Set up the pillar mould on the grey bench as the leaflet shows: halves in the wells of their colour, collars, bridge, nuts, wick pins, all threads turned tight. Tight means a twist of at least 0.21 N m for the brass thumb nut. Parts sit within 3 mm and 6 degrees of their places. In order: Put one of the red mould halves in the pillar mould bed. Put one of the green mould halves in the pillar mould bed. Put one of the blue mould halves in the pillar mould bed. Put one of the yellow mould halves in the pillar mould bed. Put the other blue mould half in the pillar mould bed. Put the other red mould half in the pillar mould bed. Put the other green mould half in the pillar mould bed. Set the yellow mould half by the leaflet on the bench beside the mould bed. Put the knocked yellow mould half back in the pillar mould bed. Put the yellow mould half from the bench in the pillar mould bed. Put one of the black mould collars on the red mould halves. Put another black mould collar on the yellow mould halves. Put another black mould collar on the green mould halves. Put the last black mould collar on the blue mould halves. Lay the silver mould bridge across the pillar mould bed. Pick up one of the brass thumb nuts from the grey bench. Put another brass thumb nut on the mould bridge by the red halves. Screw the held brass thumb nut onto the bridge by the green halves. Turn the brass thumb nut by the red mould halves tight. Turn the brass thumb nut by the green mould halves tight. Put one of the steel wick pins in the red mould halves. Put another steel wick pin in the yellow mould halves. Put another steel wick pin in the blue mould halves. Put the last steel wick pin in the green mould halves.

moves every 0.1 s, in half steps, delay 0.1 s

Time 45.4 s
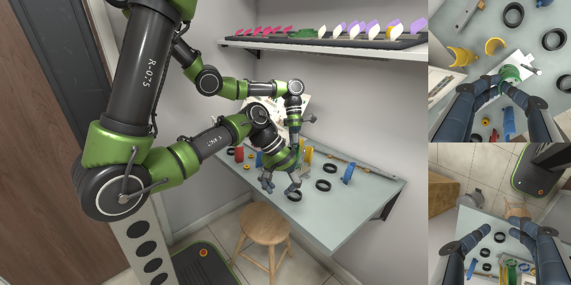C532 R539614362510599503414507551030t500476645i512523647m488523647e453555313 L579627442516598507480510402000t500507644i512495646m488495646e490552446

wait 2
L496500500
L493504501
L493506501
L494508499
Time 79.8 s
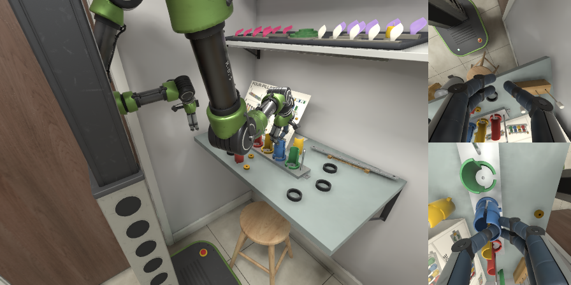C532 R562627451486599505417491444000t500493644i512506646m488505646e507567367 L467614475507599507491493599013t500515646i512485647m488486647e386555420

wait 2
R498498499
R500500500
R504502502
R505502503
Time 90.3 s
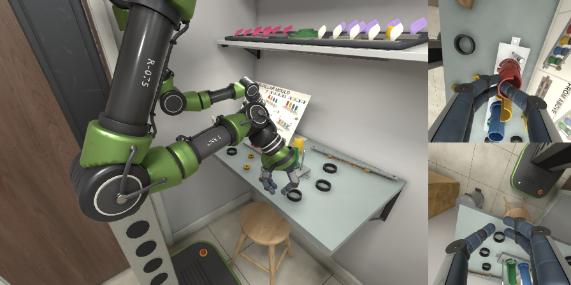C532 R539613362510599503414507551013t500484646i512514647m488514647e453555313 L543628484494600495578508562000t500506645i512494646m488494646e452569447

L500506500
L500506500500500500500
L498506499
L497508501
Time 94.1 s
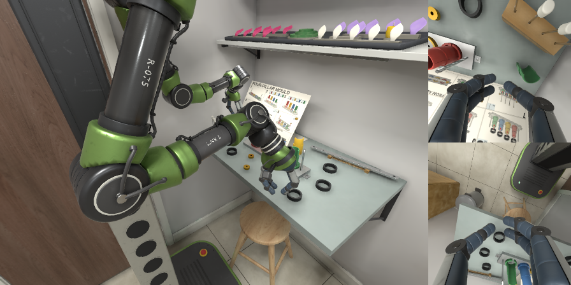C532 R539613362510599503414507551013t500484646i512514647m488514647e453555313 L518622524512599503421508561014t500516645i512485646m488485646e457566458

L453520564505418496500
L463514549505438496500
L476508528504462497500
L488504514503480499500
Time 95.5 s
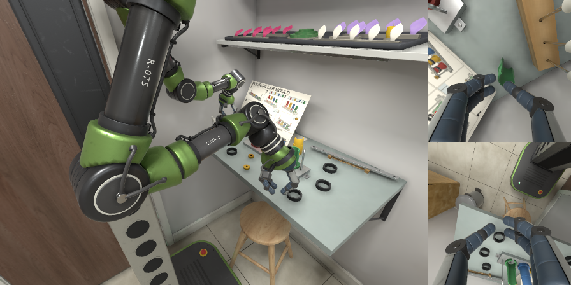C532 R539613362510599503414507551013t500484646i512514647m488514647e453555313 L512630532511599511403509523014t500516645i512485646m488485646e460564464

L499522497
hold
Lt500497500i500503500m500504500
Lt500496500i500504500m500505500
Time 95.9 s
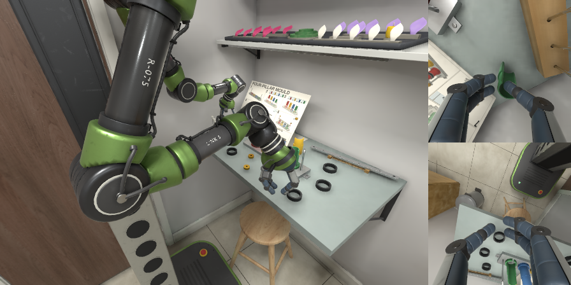C532 R539613362510599503414507551013t500484646i512514647m488514647e453555313 L513636531511599511403509523013t500516645i512485646m488485646e460563464

Lt500496500i500504500
Lt500496500i500504500m500505500
Lt500496500i500504500m500505500
Lt500496500i500504500m500505500
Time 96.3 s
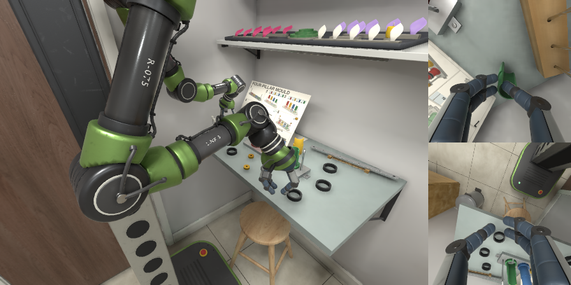C532 R539613362510599503414507551013t500484646i512514647m488514647e453555313 L513636531511599511403509523004t500511645i512490646m488490647e460563464

Lt500496500i500505500m500505500
Lt500496500i500505500
Lt500497498i500502499m500503498
Lt500494497i500503498m500505497
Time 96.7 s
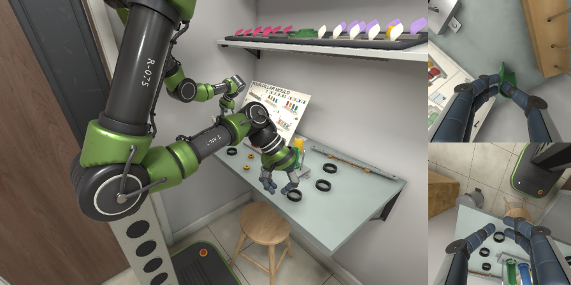C532 R539613362510599503414507551013t500484646i512514647m488514647e453555313 L513636531511599511403509523000t500508646i512493647m488493647e460563464

L498498499t500492495i500505496m500507496
L500484500i500505497
L500470500t500492496i500506497m500507497
L498464499t500492497i500506498
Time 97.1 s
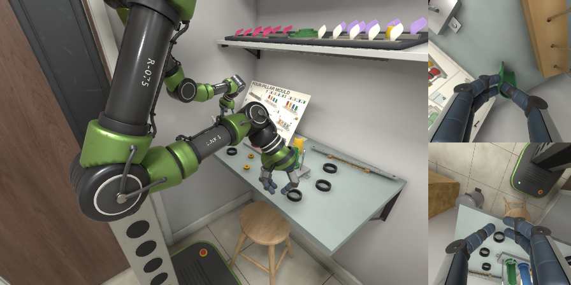C532 R539613362510599503414507551013t500484646i512514647m488514647e453555313 L513635531512599511403509523000t500507644i512494645m488494646e460563464

L499466497
L497476496
L498484499
hold
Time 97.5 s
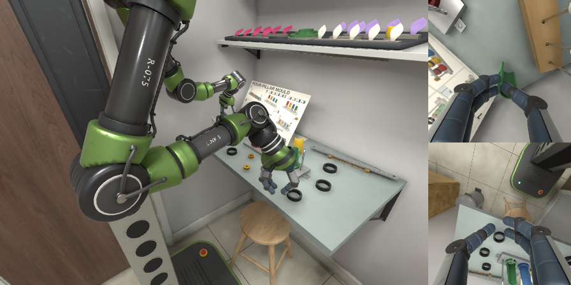C532 R539613362510599503414507551013t500484646i512514647m488514647e453555313 L513630531512599511403509523000t500507645i512494646m488494646e460564464

hold
hold
hold
L507476490498496495500
L522454480495492484500
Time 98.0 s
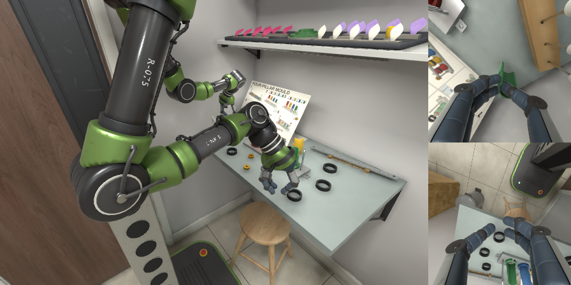C532 R539613362510599503414507551013t500484646i512514647m488514647e453555313 L513629531512599511403509523000t500507645i512494646m488494646e460564464

L548438460488482467500
L574434437481470450500
L593434418479458437500t500491496m500508497
L604434405474448432500t500490495i500508497m500509496
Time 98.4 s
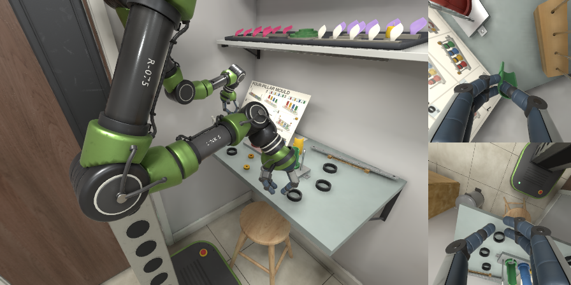C532 R539613362510599503414507551013t500484646i512514647m488514647e453555313 L522620525529595508405528511000t500507645i512494646m488494646e457565461

L604434396471438435500t500489495m500510496
L600436390467430442500
L589442382463422454500
L576450375459418467500i500508496
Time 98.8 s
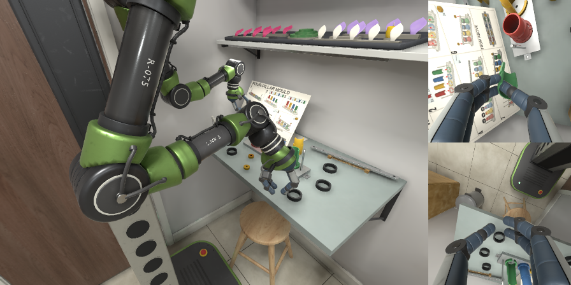C532 R539613362510599503414507551013t500484646i512514647m488514647e453555313 L537611511554583509419555480000t500507645i512494646m488494646e454567456

L560460371456416481500
L547470367451416495500
L536480366448416504500
L528488368446416512500
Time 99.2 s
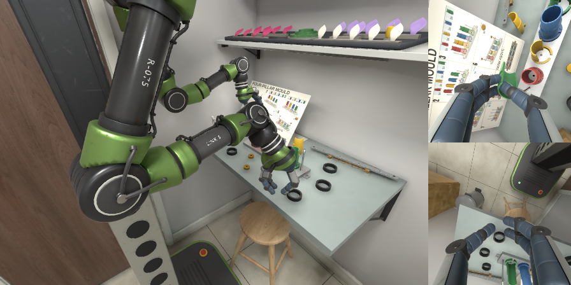C532 R539613362510599503414507551013t500484646i512514647m488514647e453555313 L549604489558579519450553431000t500507645i512494646m488494646e452568450

L524492372448416518500
L522494376449418521500
L523496379448418522500
L522500385447418524500
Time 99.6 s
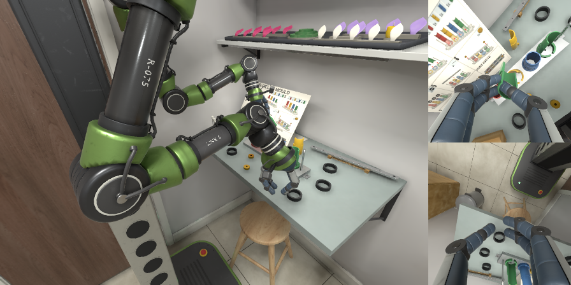C532 R539613362510599503414507551013t500484646i512514647m488514647e453555313 L553603472544588519480530407000t500507645i512494646m488494646e454568448

L523504390448420527500
L524508398449420528500
L526520407453418530500
L527530417457416530500
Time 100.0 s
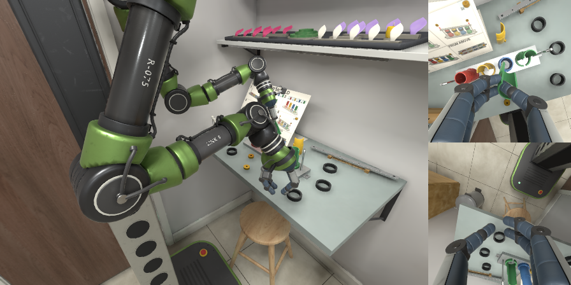C532 R539613362510599503414507551013t500484646i512514647m488514647e453555313 L557604452521598507527501404000t500507645i512494646m488494646e459567446

L532546431465414529500
L532560442473412531500
L537570456480412530500
L540576467487414529500
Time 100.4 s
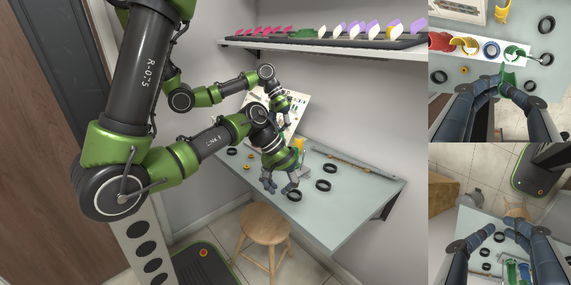C532 R539613362510599503414507551013t500484646i512514647m488514647e453555313 L562612441503600494569493428000t500507645i512494646m488494646e464565444

L541574478495424527500
L540566487499436524500
L538552502502458517500
L533536510503476508500
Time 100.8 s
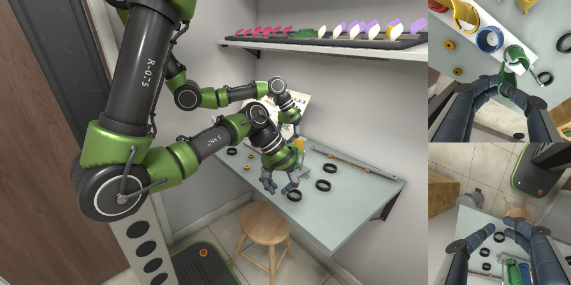C532 R539613362510599503414507551013t500484646i512514647m488514647e453555313 L568622437492599489591503459000t500507645i512494646m488494646e470563443

L523520512
hold
hold
hold
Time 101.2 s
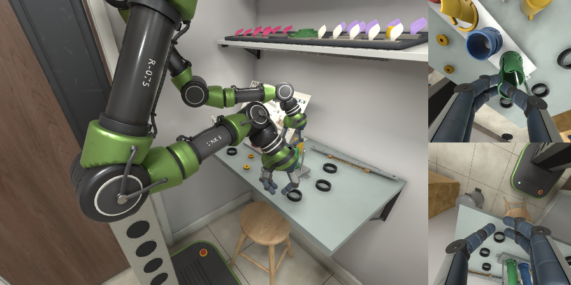C532 R539614362510599503414507551013t500484646i512514647m488514647e453555313 L572627438489599488595507468000t500507645i512494646m488494646e476560443

hold
hold
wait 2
Lt500490495i500507497m500511495
L497498501
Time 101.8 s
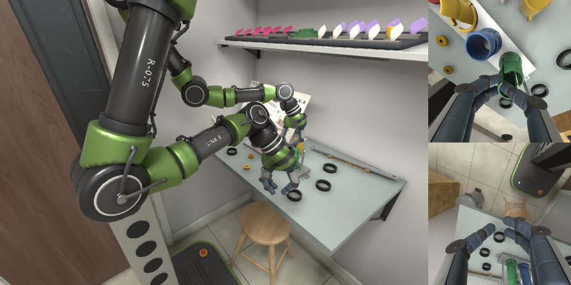C532 R539614362510599503414507551013t500484646i512514647m488514647e453555313 L572627438489599489595507469000t500507645i512494646m488494646e476560443

hold
hold
L498498504499498502500
L500500504
L503502506500496504500
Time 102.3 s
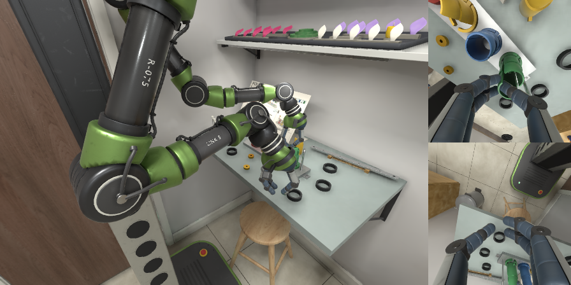C532 R539613362510599503414507551013t500484646i512514647m488514647e453555313 L572627439489599488595507469000t500507644i512494646m488494646e477560443

L505504507500496504500
L506506505501496503500
L504506505
L501506503
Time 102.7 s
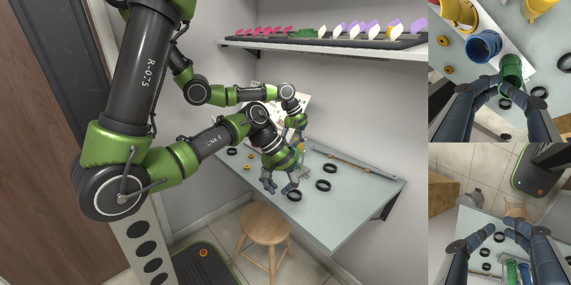C532 R539614362510599503414507551013t500484646i512514647m488514647e453555313 L574628440487598488595509471000t500507644i512494646m488494646e479559444

L497506501
L497508501
L497508501
L498508499
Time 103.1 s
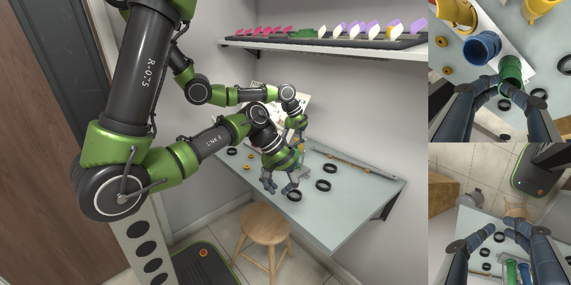C532 R539613361510599503414507551013t500484646i512514647m488514647e453555313 L574629440487598488595509471000t500507644i512494646m488494646e479559444

L498508499
L498510499
L496510500
L496508500
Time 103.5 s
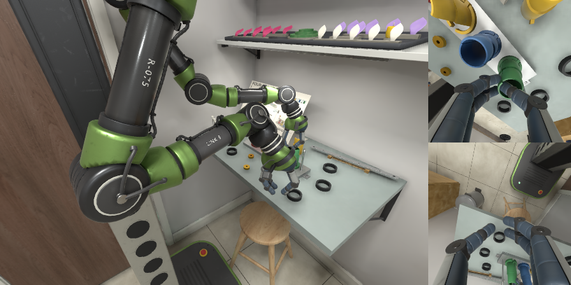C532 R539614362510599503414507551013t500484646i512514647m488514647e453555313 L574631440487598488595509471000t500507644i512494646m488494646e480558444

hold
L497502501
hold
hold
hold
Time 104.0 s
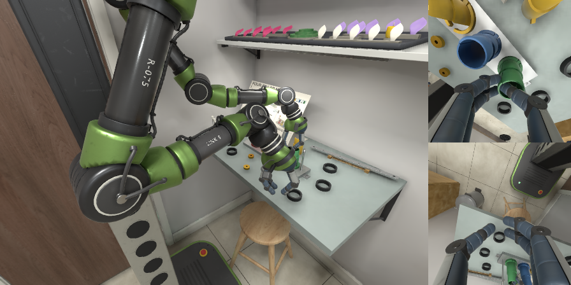C532 R539614361510599503414507551013t500484646i512514647m488514647e453555313 L574632440487598488595509471000t500507645i512494646m488494647e480558444

Lt500495498i500504499m500506498
Lt500500501i500501500m500501500
Lt500502500i500498500m500498500
Lt500503500i500497500m500497500
Lt500504499i500496499m500496499
Lt500506500i500494500m500493500
hold
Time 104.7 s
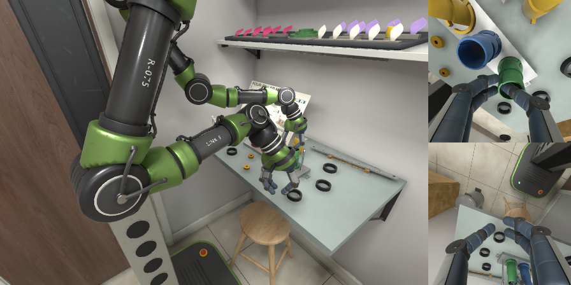C532 R539614362510599503414507551013t500484646i512514647m488514647e453555313 L574632440487598488595509471004t500511645i512490646m488490646e480558444

Li500496501
hold
hold
L498486499t500501500i500499500
L498464499
